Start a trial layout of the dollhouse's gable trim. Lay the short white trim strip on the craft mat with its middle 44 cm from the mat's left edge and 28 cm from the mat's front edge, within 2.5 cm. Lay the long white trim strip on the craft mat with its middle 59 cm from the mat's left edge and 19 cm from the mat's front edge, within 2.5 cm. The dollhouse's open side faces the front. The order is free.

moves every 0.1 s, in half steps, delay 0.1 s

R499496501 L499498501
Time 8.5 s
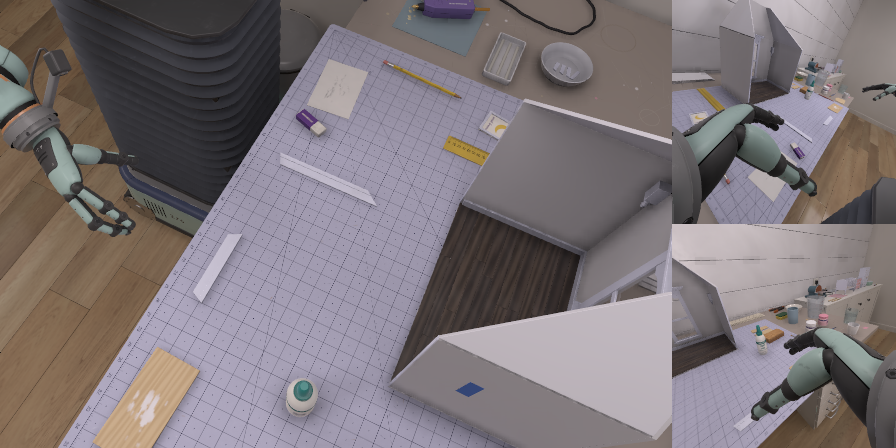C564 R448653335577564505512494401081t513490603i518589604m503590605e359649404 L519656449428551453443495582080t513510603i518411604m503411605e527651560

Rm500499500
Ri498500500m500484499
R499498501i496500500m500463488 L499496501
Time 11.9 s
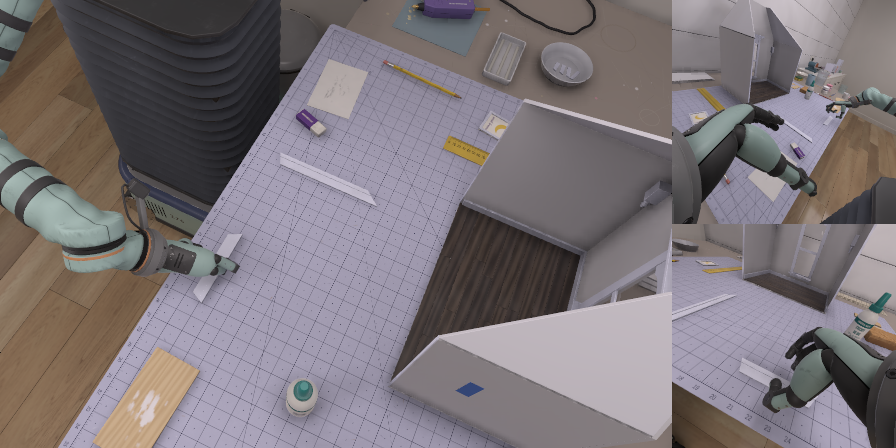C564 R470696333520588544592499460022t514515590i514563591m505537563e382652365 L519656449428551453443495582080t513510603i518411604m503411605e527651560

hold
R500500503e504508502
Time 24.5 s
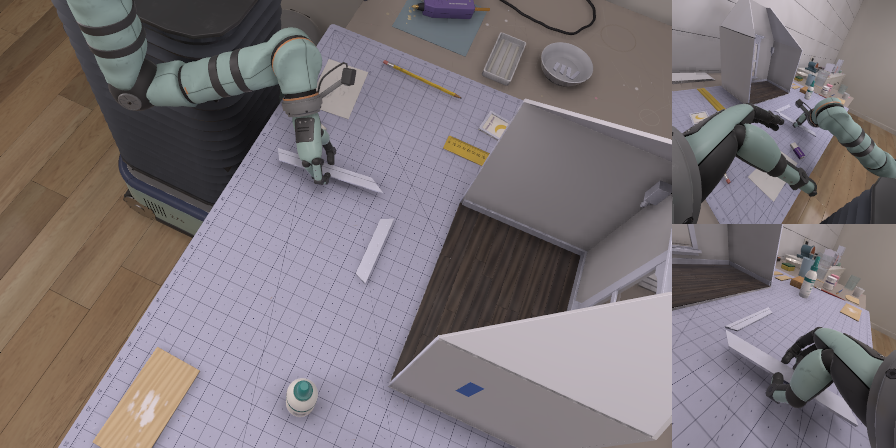C564 R515698375546588490479500402009t515523591i515553592m505537556e430686407 L519656449428551453443495582080t513510603i518411604m503411605e527651560

R482488441e485492438
R477486421
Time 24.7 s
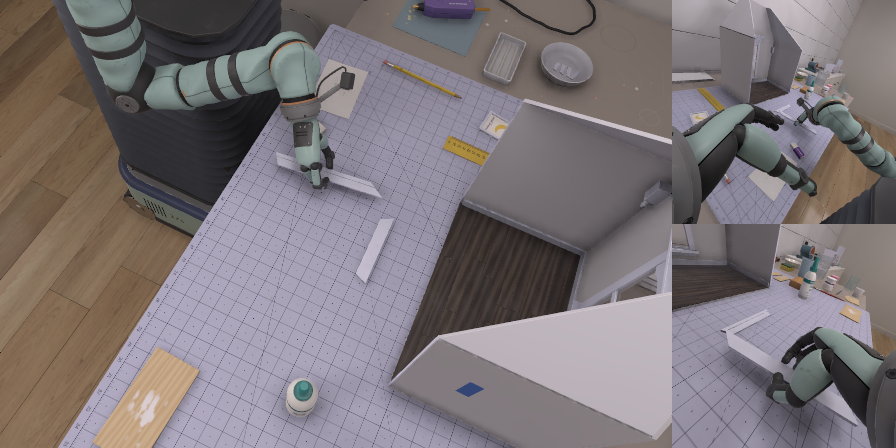C564 R514698372546588490479500402009t515523591i515553592m505537556e429686404 L519656449428551453443495582080t513510603i518411604m503411605e527651560

R475488410
R473492405
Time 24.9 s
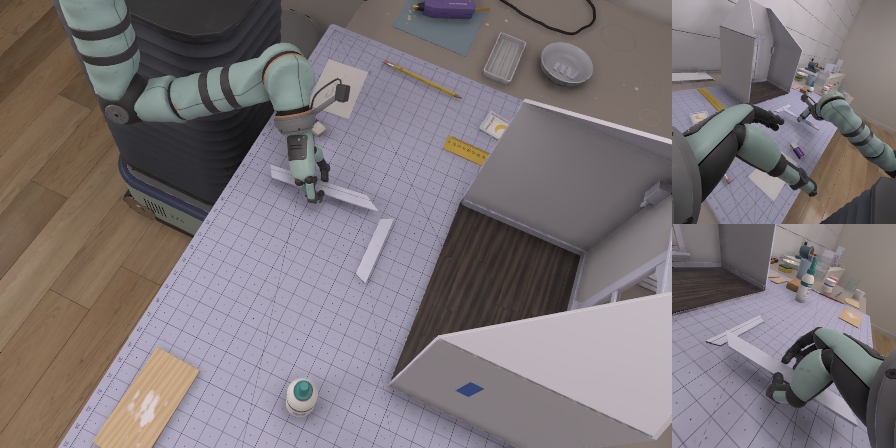C564 R512696363546588490479500402009t515523591i515553592m505537556e427685397 L519656449428551453443495582080t513510603i518411604m503411605e527651560

R472494407
R472496407497500500500e473478441
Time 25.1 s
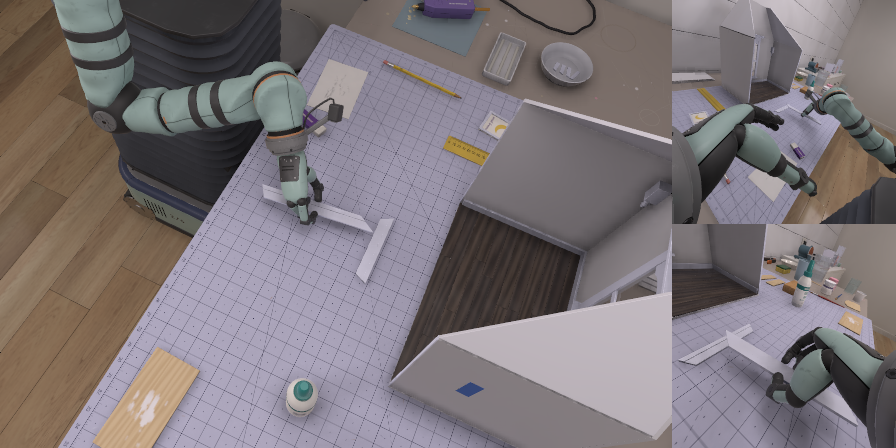C564 R509696352546588491479500402009t515523591i515553592m505537556e425684391 L519656449428551453443495582080t513510603i518411604m503411605e527651560

R472498407e472474436
R472502407e475472442
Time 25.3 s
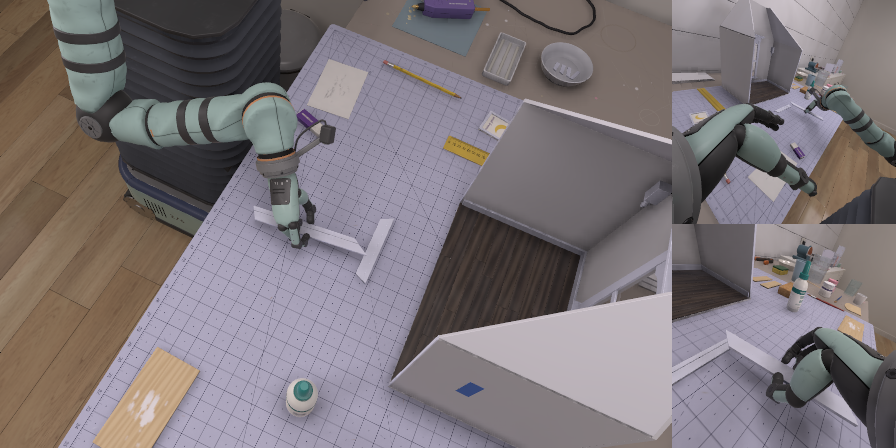C564 R506696342546588490480500402009t515523591i515553592m505537556e421681385 L519656449428551453443495582080t513510603i518411604m503411605e527651560

R475512410m500500499e477472451
R477522418t500503499i500495498e478474458
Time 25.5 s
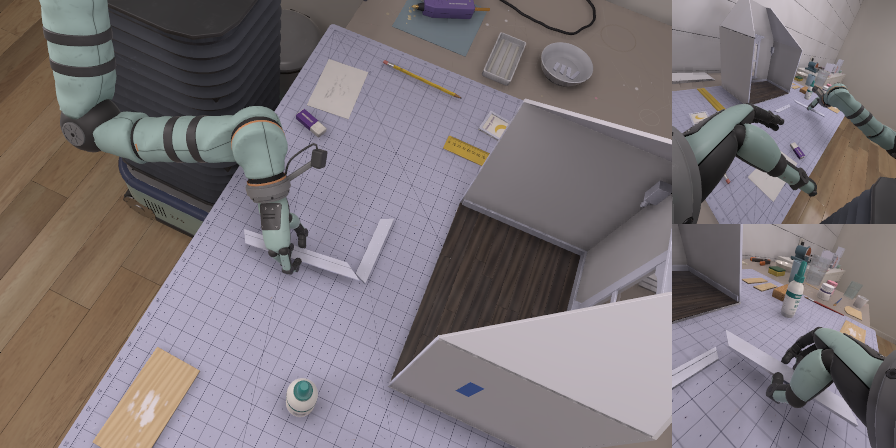C564 R504696331546588490480500402009t515523591i515553592m505537556e418678378 L519656449428551453443495582080t513510603i518411604m503411605e527651560

R481532444t500504498i501494497m500501498e483482472
R487536468
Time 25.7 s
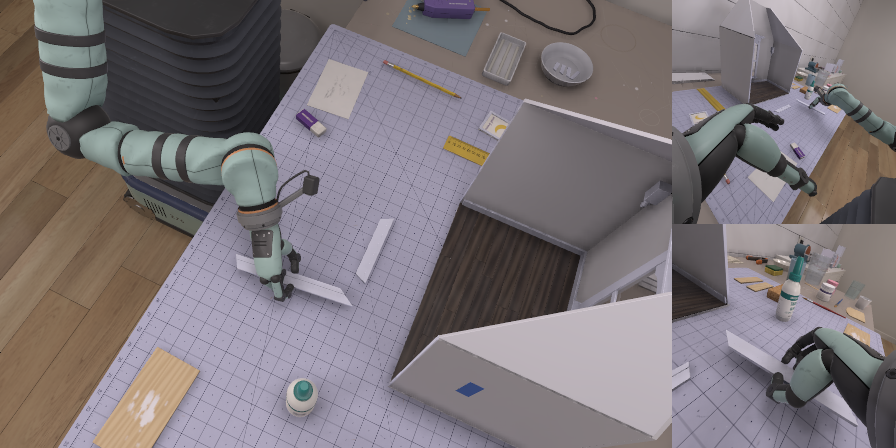C564 R501699322546588490480500402009t515523591i515553592m505537556e416675373 L519656449428551453443495582080t513510603i518411604m503411605e527651560

R494528484t500505498i501493497m500501498
R496516493500500500500t500503498i501495498
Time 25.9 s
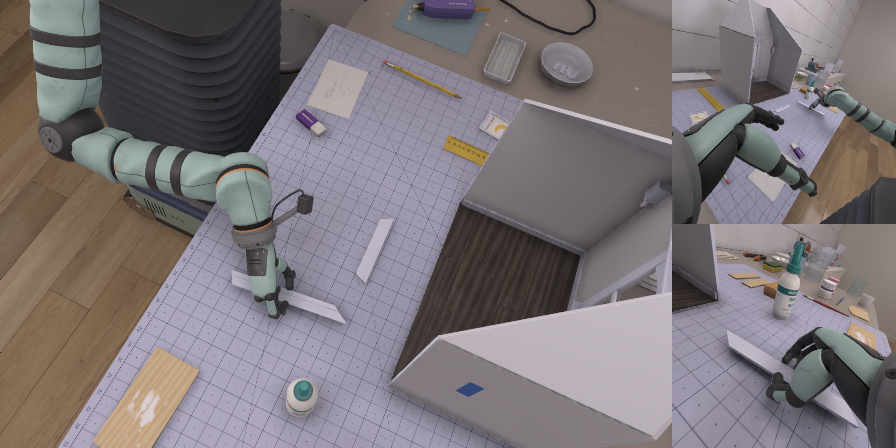C564 R500703318546588490479500402010t515523591i515553592m505538554e415674372 L519656449428551453443495582080t513510603i518411604m503411605e527651560

Rt500501499i500496499
R499500501m500499501
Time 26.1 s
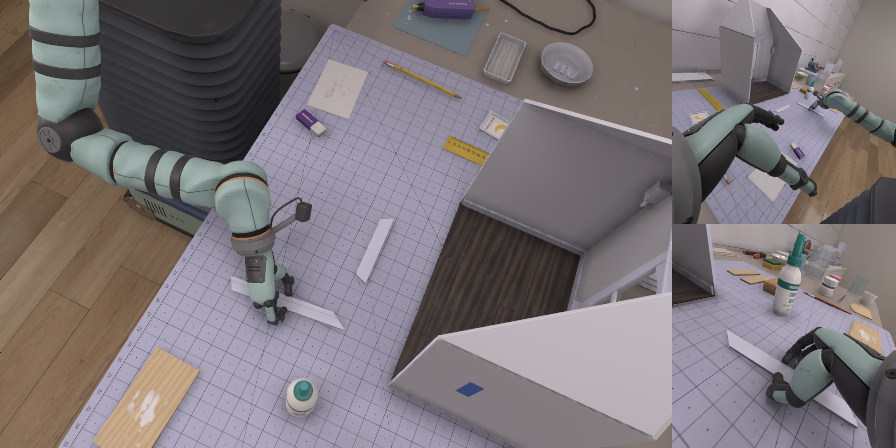C564 R500705317546588490480500402010t515523591i515553592m505538553e414674372 L519656449428551453443495582080t513510603i518411604m503411605e527651560

Rm500499502
Rt500502499i501496498
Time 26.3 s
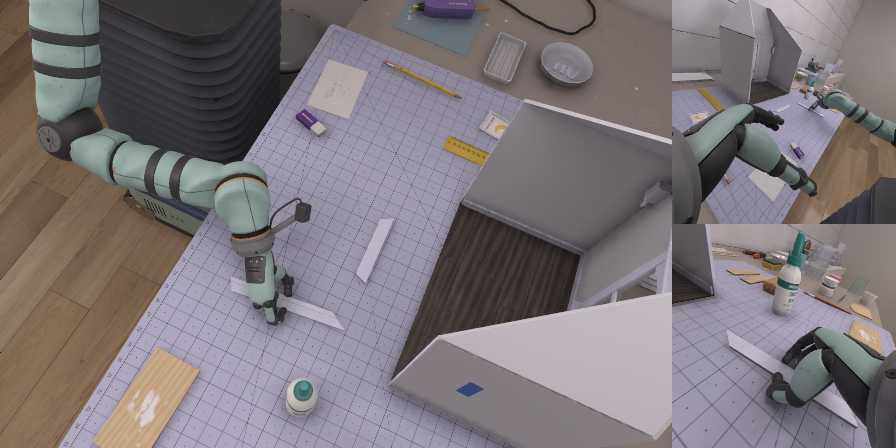C564 R500706317546588490479499402009t515523591i515553592m505537554e414674372 L519656449428551453443495582080t513510603i518411604m503411605e527651560

hold
Rt500501500i500499500m500500499
R499496501t500499500i500501500
R499490501t500498500i500502500
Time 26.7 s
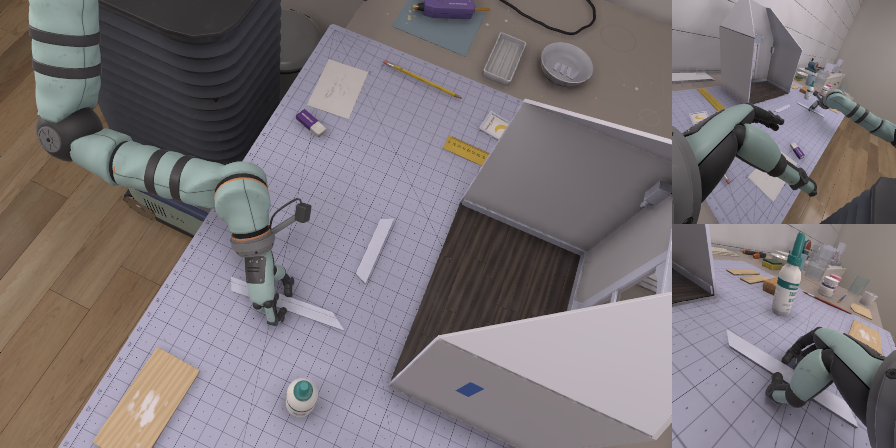C564 R500706317546588490479500402010t515523591i515553592m505537554e415674372 L519656449428551453443495582080t513510603i518411604m503411605e527651560

R499482501t499497500i499503500
R499468501t499495500i499507500m500500502
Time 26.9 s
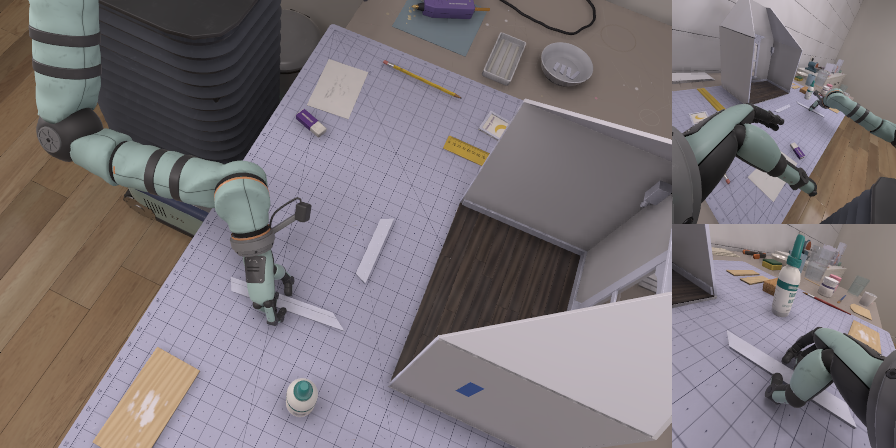C564 R500705317546588490479500402011t515522591i515554592m505537554e414674372 L519656449428551453443495582080t513510603i518411604m503411605e527651560

R496452501t498491501i498511500m500500505
R486432499t498488502i498514501m500500505e498490489
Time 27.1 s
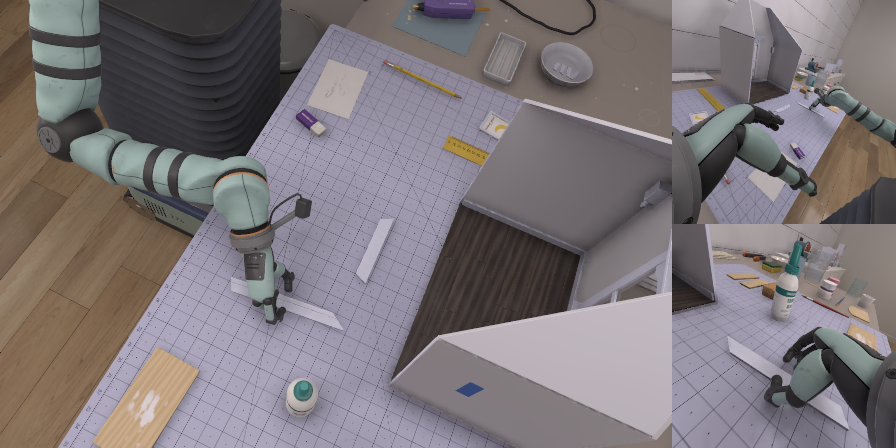C564 R499701317546588490480500402017t514519591i514558592m505537555e415674371 L519656449428551453443495582080t513510603i518411604m503411605e527651560

R475418496t499485508i499516508m500500505e489488485
R455420492t500485512i500517513m500500504e478488488
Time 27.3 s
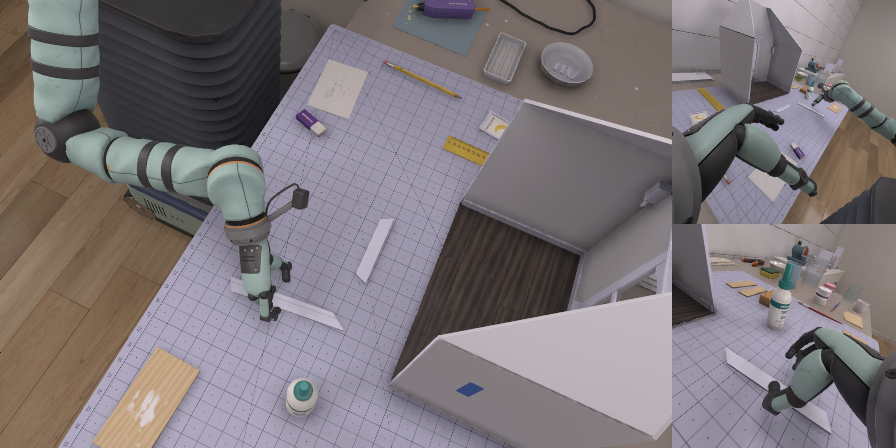C564 R498693316546588490480500402029t513511593i513567593m505537559e414673370 L519655449428551453443495582080t513510603i518411604m503411605e527651560

R441426489t501483510i501516510e467486490
R435436488t501487504i501511503e459482494
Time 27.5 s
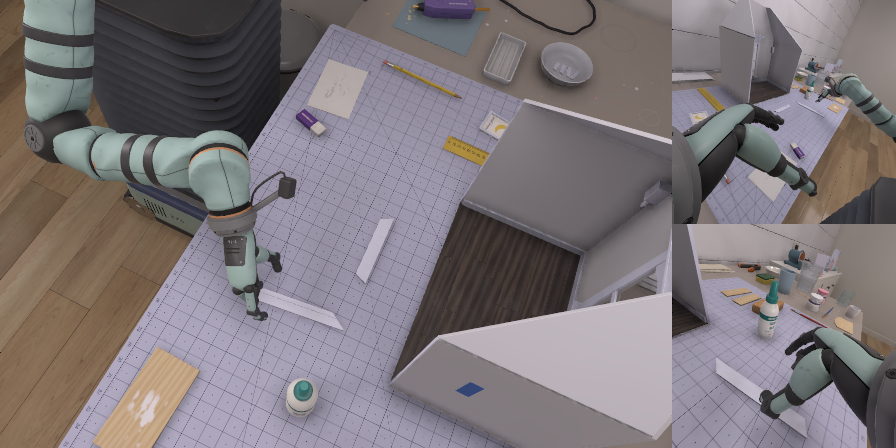C564 R492684315546588490480500402046t513501602i512581603m505537561e412672369 L519656449428551453443495582080t513510603i518411604m503411605e527651560

R435446488t499492500i500506499e458482495
R448460490
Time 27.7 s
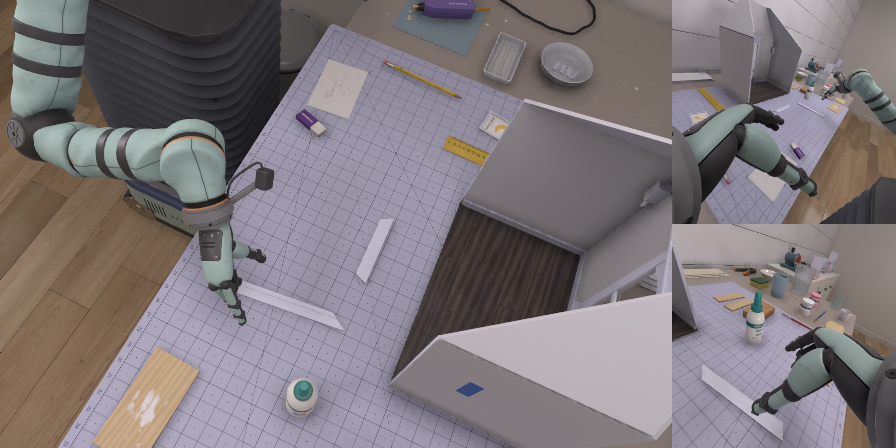C564 R485678314546588490480500402058t514492604i513587604m505537562e407670368 L519655449428551453443495582080t513510603i518411604m503411605e527651560

R465474494i500502499
R482486498
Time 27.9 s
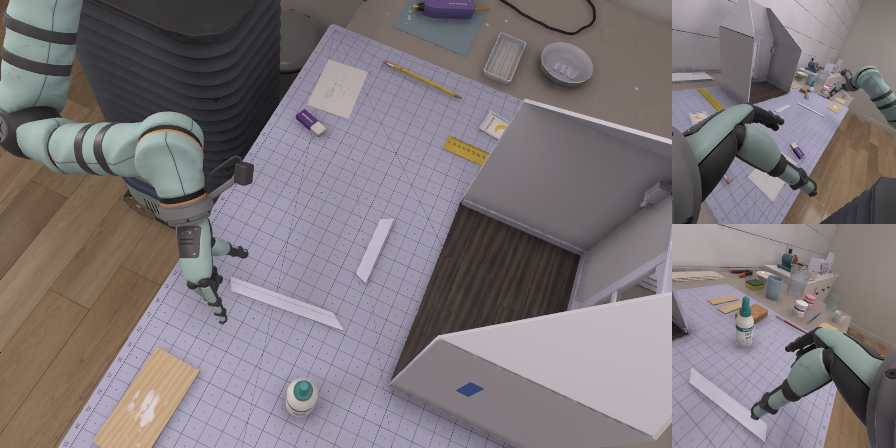C564 R480674313546588490480500402060t513490603i513587605m505537562e403668368 L519656449428551453443495582080t513510603i518411604m503411605e527651560

hold
hold
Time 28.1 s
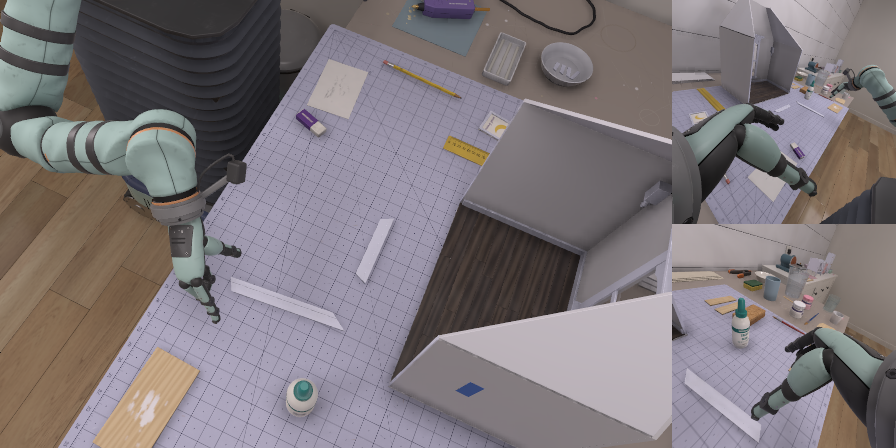C564 R478673313546588490480500402059t513490603i513585605m505537562e401668368 L519656449428551453443495582080t513510603i518411604m503411605e527651560

hold
hold
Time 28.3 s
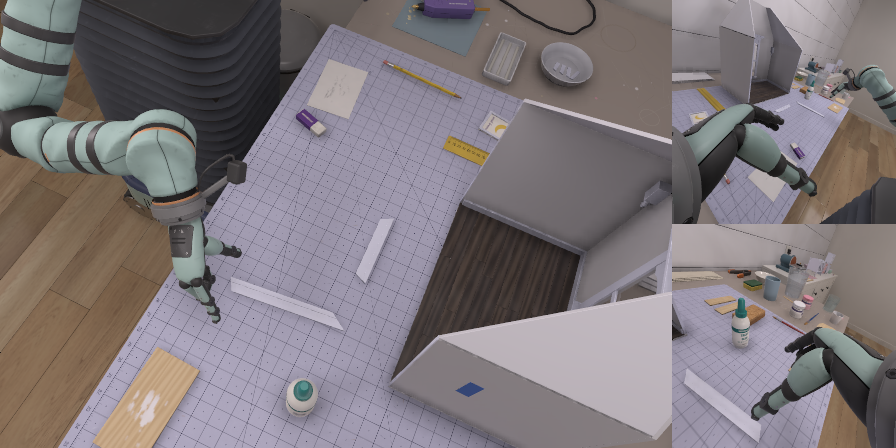C564 R478673313546588490480500402059t512490603i513585605m505537562e401668368 L519656449428551453443495582080t513510603i518411604m503411605e527651560

hold
R500496503
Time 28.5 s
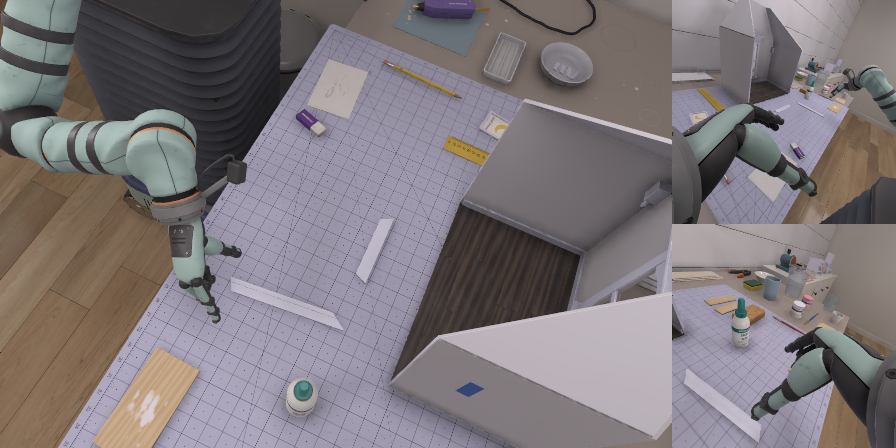C564 R478673313546588490479500402059t512490603i513585605m505537562e401668368 L519656449428551453443495582080t513510603i518411604m503411605e527651560

hold
hold
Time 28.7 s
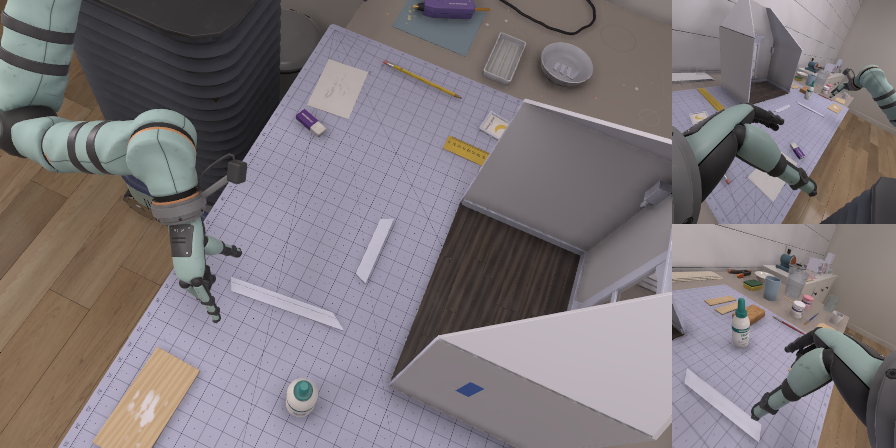C564 R479673313546588490479500402059t512490603i513585605m505537562e401668368 L519656449428551453443495582080t513510603i518411604m503411605e527651560

hold
hold
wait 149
done
